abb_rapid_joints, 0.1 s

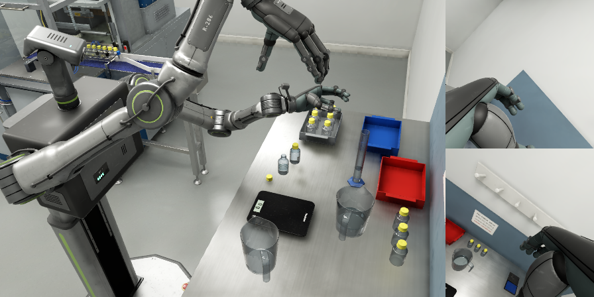R joints 119 4 39 12 -116 29, 707 68 682, 0 0 -100, 100 0 0, 114, tips 18 -13 147, 25 124 148, 5 125 149, -15 125 145, -33 123 122. L joints 27 39 109 -13 -62 127, 781 511 338, 98 -16 -10, -17 -98 -8, 66, tips 18 -14 148, 28 -98 149, 7 -97 149, -12 -48 79, -26 -47 71. Torso joints 807. Camera 896 -684 1073, -35 70 -62, 92 39 -8
T_ROB_R: MoveAbsJ [118.9,4.2,38.7,12.4,-115.9,29.2], vmax, fine, tool0;
T_ROB_R: g_MoveTo 114.2;
T_ROB_R: Set_thumb [17.7,-12.7,147.0];
T_ROB_R: Set_index [25.1,124.1,148.4];
T_ROB_R: Set_middle [4.7,124.6,149.1];
T_ROB_R: Set_ring [-14.9,125.1,144.7];
T_ROB_R: Set_little [-33.4,122.9,122.4];
T_ROB_L: MoveAbsJ [26.6,39.1,108.6,-13.4,-61.9,127.2], vmax, fine, tool0;
T_ROB_L: g_MoveTo 65.7;
T_ROB_L: Set_thumb [17.9,-13.7,148.1];
T_ROB_L: Set_index [27.9,-97.7,149.3];
T_ROB_L: Set_middle [7.2,-96.8,149.2];
T_ROB_L: Set_ring [-11.6,-47.9,78.8];
T_ROB_L: Set_little [-25.7,-46.7,71.0];
Set_torso [806.6];

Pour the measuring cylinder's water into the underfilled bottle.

T_ROB_L: MoveAbsJ [22.8,26.8,103.4,-32.3,-56.7,137.9], vmax, fine, tool0;
T_ROB_L: g_MoveTo 57.2;
T_ROB_L: Set_thumb [17.9,-17.9,148.0];
T_ROB_L: Set_index [27.9,-93.4,149.3];
T_ROB_L: Set_middle [7.2,-92.5,149.1];
T_ROB_L: Set_ring [-11.7,-47.4,78.4];
T_ROB_L: Set_little [-25.5,-46.8,70.9];
